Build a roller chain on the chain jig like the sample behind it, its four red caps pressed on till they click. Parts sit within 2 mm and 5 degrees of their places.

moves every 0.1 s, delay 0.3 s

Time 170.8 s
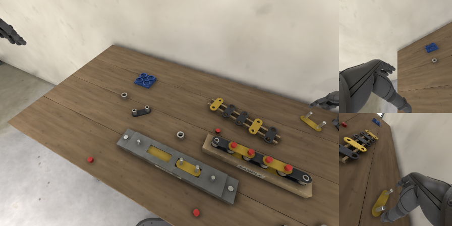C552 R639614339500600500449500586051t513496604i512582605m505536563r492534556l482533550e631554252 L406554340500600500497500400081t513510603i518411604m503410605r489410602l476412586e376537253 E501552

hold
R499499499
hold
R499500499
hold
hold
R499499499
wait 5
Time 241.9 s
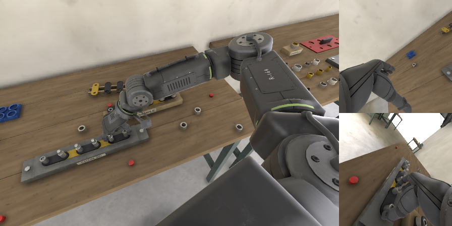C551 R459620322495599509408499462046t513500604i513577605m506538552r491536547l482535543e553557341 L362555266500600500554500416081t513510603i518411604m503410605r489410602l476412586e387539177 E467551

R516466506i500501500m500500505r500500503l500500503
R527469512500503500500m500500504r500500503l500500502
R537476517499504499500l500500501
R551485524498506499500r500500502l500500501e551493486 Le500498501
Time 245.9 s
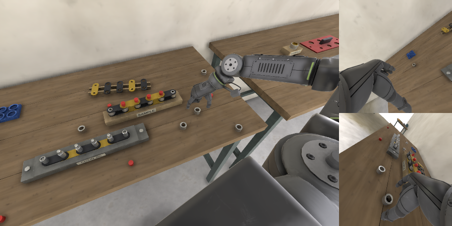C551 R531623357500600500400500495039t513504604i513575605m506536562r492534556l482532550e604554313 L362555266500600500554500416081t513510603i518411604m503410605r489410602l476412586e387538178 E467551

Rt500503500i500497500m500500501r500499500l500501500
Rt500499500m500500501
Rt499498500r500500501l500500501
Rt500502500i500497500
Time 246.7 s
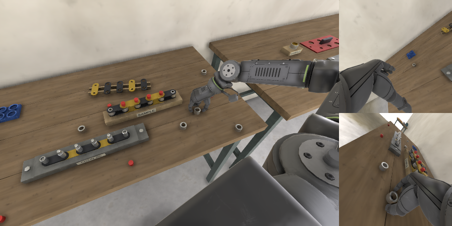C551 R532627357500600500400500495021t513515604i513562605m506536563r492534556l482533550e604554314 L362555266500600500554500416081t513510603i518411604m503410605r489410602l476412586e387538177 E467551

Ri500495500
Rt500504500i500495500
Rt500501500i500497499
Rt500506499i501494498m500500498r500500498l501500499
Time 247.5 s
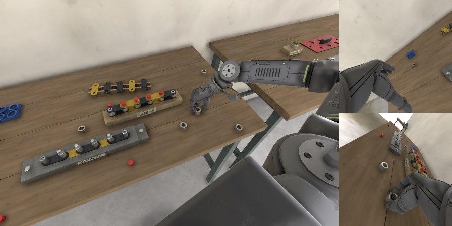C551 R532627357500600500400500495012t513521605i513554605m506536562r492534555l482533550e604554314 L362555266500600500554500416081t513510603i518411604m503410605r489410602l476412586e387538177 E467551

R486474493r500500498l500500498
R476465488m500500497r500500498l500500498
R470462485
R468464483t501508498m500500498r500501498l500501498
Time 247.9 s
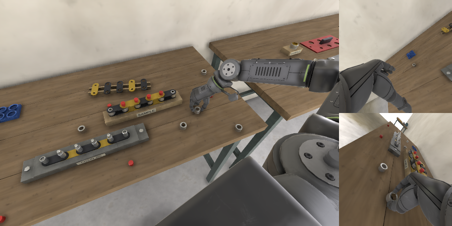C551 R530624357500600500400500495012t512521604i513554605m506536558r492534552l482533547e604553313 L362555266500600500554500416081t513510603i518411604m503410605r489410602l476412586e386538177 E467551

R465470482
R461475481m500501499
R456481479e480495521 Le500500501
R451486476r500501499
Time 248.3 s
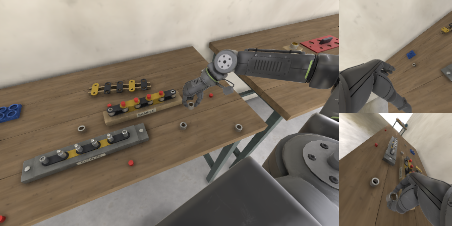C551 R522613353501600500400501495011t513522604i513554605m506536555r492534550l482534545e603553314 L362555266500600500554500416081t513510603i518411604m503410605r489410602l476412586e387538178 E467551

R445491473
R440495470
R435499468
R432501467e442497534
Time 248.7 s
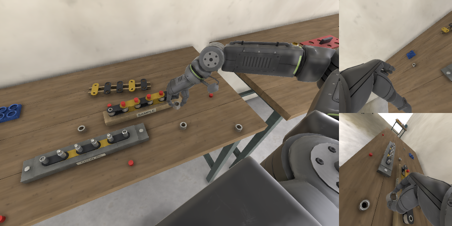C551 R507606346501600500400501495012t513522604i513554605m506537554r492535549l482534544e597551321 L362555266500600500554500416081t513510603i518411604m503410605r489410602l476412586e386538178 E467551

R433504467e437498532
R438506469e438500526
R451507475e448502518
R465508482e461503512
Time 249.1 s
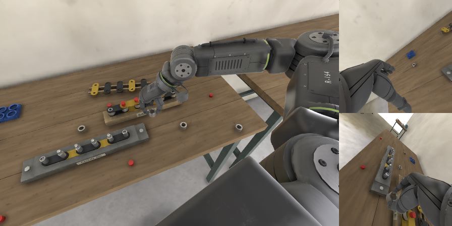C551 R485605336501600500400501495012t513522604i513554605m506537554r492535549l482534544e581550332 L362555266500600500554500416081t513510603i518411604m503410605r489410602l476412586e387538178 E467551

R480507490
R491507495
R498504498500500501500
hold
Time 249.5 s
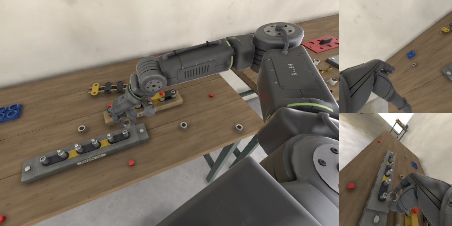C551 R466608326501600500400501495012t513522604i513554605m506537554r492535548l482534544e561550340 L362555266500600500554500416081t513510603i518411604m503410605r489410602l476412586e387538177 E467551

R501500500
hold
hold
hold
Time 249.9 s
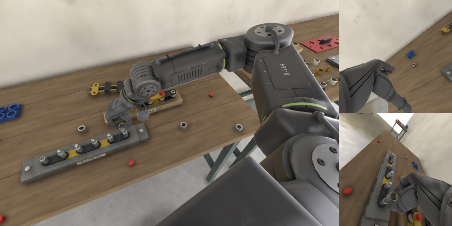C551 R464609325500600500400500495012t513522604i513554605m506537554r492535548l482534544e560551340 L362555266500600500554500416081t513510603i518411604m503410605r489410602l476412586e387538177 E467551

hold
R502500500
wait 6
R501500499
R502502499
R502505499
R501508499
R501510499
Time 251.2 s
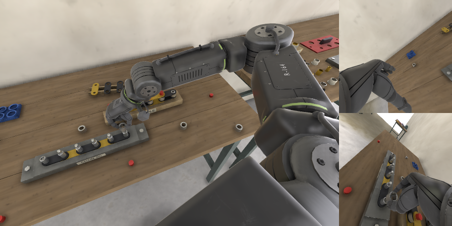C551 R465610326500600500400500495012t513522604i513554605m506537554r492535548l482534544e560551340 L362555266500600500554500416081t513510603i518411604m503410605r489410602l476412586e387538177 E467551

R501512499
R501513500
R501515500500500501500
R501516499
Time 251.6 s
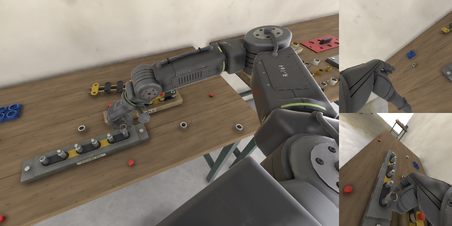C551 R465613325500600500400500495012t513522604i513554605m506537554r492535548l482534544e560553340 L362555266500600500554500416081t513510603i518411604m503410605r489410602l476412586e387538177 E467551

R501515499
R501510499
hold
hold
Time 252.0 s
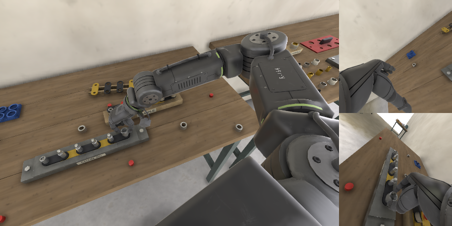C551 R465618325500600500400500495012t513522604i513554605m506537554r492535548l482534544e559556340 L362555266500600500554500416081t513510603i518411604m503410605r489410602l476412586e387538177 E467551

hold
R501501500t500504499i500496499
Rt501500500i500499500
Rt500499500i500501500
R501499500t500499500i500502500
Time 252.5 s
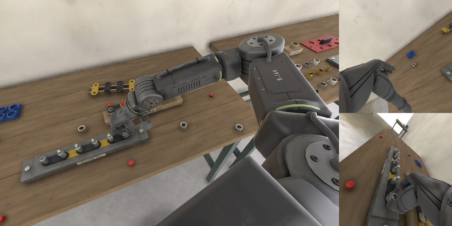C551 R465620325499600500400499495012t513521604i513555605m506537554r492535548l482534544e559557340 L362555266500600500554500416081t513510603i518411604m503410605r489410602l476412586e387538177 E467551

Rt500498500i500502500
R501496499t500497500i500503500
R501490499t500494500i500507500m500499503r500500502l500499502
R503483499t500496500m500500505l500499503
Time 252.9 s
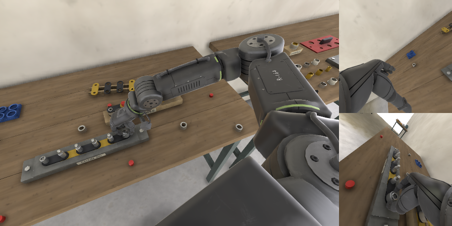C551 R465620326499600500400499495015t513520604i512557605m506537554r492535548l482534544e559557340 L362555266500600500554500416081t513510603i518411604m503410605r489410602l476412586e387538177 E467551

R509477501m500499506r500499505
R519476504l500500502
R537480509m499500503r500499504
R553486513l500500501e553489483
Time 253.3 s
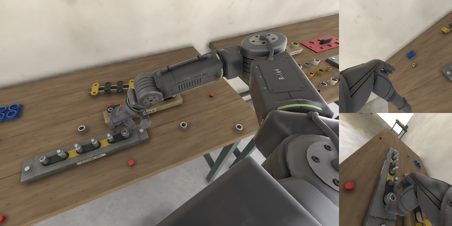C551 R465615325499600500400499495023t513515604i512563605m506537559r492535551l482533547e561555340 L362555266500600500554500416081t513510603i518411604m503410605r489410602l476412586e387538177 E467551

R567492517l501499502
R573497518
R573502518l500500501
R569507516l500500501
